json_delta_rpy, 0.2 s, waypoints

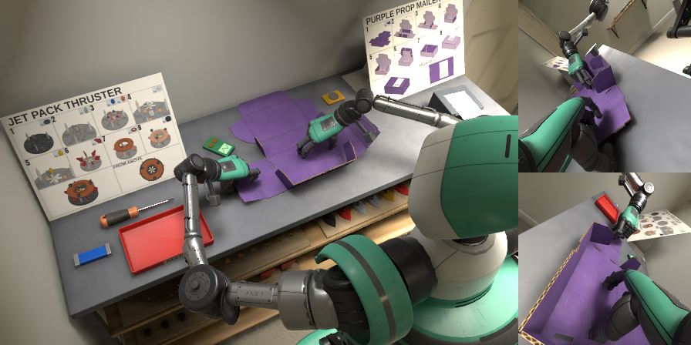R 556 -46 17, 16 -1 -99, 15 99 2, 77, tips 13 1 125, 23 93 125, 6 93 125, -10 41 65, -21 39 58. L 537 218 10, 11 -20 -97, 0 98 -20, 30, tips 15 -16 108, 15 -80 109, 6 -44 75, -10 -40 66, -21 -39 59. Base. Camera -150 504 1035, 55 -27 -79, -43 -90 1

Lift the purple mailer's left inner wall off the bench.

{"right": {"position": {"x": 0.5, "y": -2.1, "z": -11.3}, "rotation": {"roll": -0.3, "pitch": 0.3, "yaw": 0.0}, "thumb": {"thumb_x": 2.0, "thumb_y": -0.2, "thumb_z": 0.1}, "index": {"index_x": 0.6, "index_y": 0.3, "index_z": -0.2}, "middle": {"middle_x": -0.1, "middle_y": -0.4, "middle_z": 0.0}, "ring": {"ring_x": 0.0, "ring_y": 0.0, "ring_z": 0.1}, "little": {"little_x": 0.4, "little_y": 0.0, "little_z": -0.2}}, "left": {"position": {"x": 2.3, "y": -23.3, "z": 2.7}, "rotation": {"roll": -5.7, "pitch": -0.2, "yaw": -0.6}, "grip": 0.34, "thumb": {"thumb_x": 0.5, "thumb_y": 2.1, "thumb_z": 0.5}, "middle": {"middle_x": 0.7, "middle_y": 0.0, "middle_z": -0.6}, "ring": {"ring_x": 0.0, "ring_y": -0.6, "ring_z": 0.6}, "little": {"little_x": -0.1, "little_y": 0.1, "little_z": 0.7}}}
